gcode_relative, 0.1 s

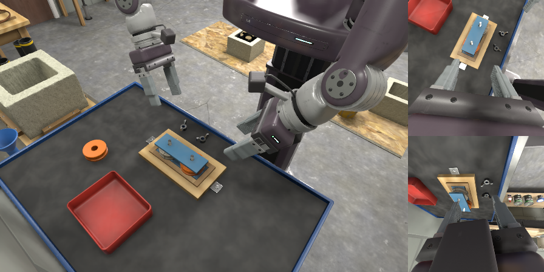R 445 -136 113, 14 48 -87, -98 -6 -19, 67. L 473 104 147, 17 -58 -79, -96 -26 -1, 65. Base. Camera 773 251 532, -51 -41 -75, -64 77 2

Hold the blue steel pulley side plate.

T1 G91 G1 X2.6 Y-5.6 Z3.6 A2.9 B1.6 C-8.8 S71.8
T2 G91 G1 X9.5 Y-14.0 Z-6.4 A0.3 B-0.2 C-2.8 S65.0
